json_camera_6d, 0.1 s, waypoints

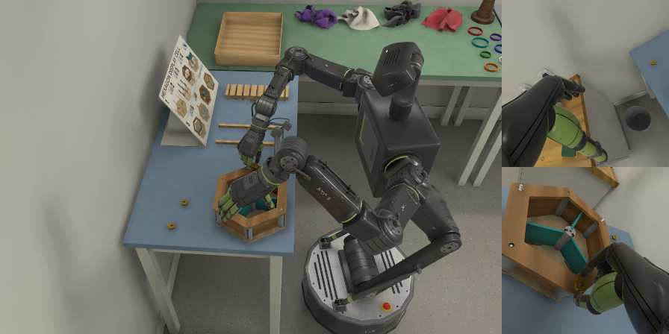R 11 -10 1675, 3 67 74, -58 62 -53, 17, tips 13 24 125, 17 67 125, 7 45 69, -10 42 62, -22 41 55. L -8 102 1143, 4 67 74, 100 -10 3, 96, tips 15 12 123, 21 -106 124, 4 -106 125, -13 -107 122, -28 -104 102. Base. Camera 2207, -3 -67 -75
{"right": {"position": [0.011, -0.010, 1.675], "rotation": [0.815, 0.412, -0.407, -0.579, 0.617, -0.533], "gripper": 0.017, "thumb": [0.013, 0.024, 0.125], "index": [0.017, 0.067, 0.125], "middle": [0.007, 0.045, 0.069], "ring": [-0.010, 0.042, 0.062], "little": [-0.022, 0.041, 0.055]}, "left": {"position": [-0.008, 0.102, 1.143], "rotation": [-0.090, -0.740, 0.667, 0.995, -0.096, 0.029], "gripper": 0.096, "thumb": [0.015, 0.012, 0.123], "index": [0.021, -0.106, 0.124], "middle": [0.004, -0.106, 0.125], "ring": [-0.013, -0.107, 0.122], "little": [-0.028, -0.104, 0.102]}, "base": [0.000, 0.000, 0.000]}

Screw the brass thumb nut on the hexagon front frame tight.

{"right": {"position": [0.010, -0.011, 1.675], "rotation": [0.819, 0.413, -0.399, -0.574, 0.622, -0.533], "gripper": 0.015, "thumb": [0.003, 0.027, 0.125], "index": [0.027, 0.064, 0.125], "middle": [0.007, 0.045, 0.069], "ring": [-0.010, 0.042, 0.062], "little": [-0.021, 0.041, 0.055]}, "left": {"position": [-0.009, 0.102, 1.144], "rotation": [-0.091, -0.741, 0.666, 0.995, -0.088, 0.038], "gripper": 0.096, "thumb": [0.015, 0.012, 0.123], "index": [0.021, -0.106, 0.124], "middle": [0.004, -0.106, 0.125], "ring": [-0.013, -0.107, 0.122], "little": [-0.028, -0.104, 0.102]}, "base": [0.001, 0.000, 0.000]}
